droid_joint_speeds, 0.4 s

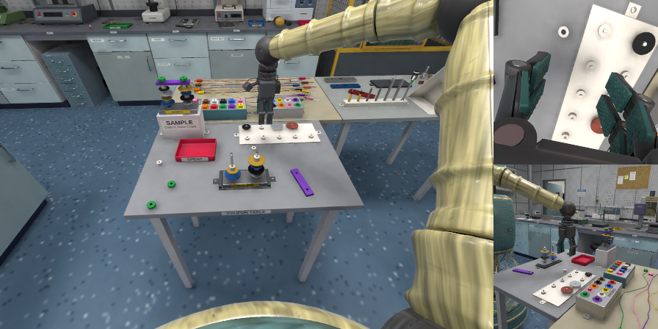R joints 128 35 37 86 -54 -67 -47, 842 -302 146, 0 1 -100, 97 -23 0, 67. Torso joints 522. Camera 129 -24 595, 70 -20 -68, -28 -96 0

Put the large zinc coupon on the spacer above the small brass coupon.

[-0.30, -0.01, 0.03, -0.57, 0.05, -0.08, -0.42, 0.40, -0.002]
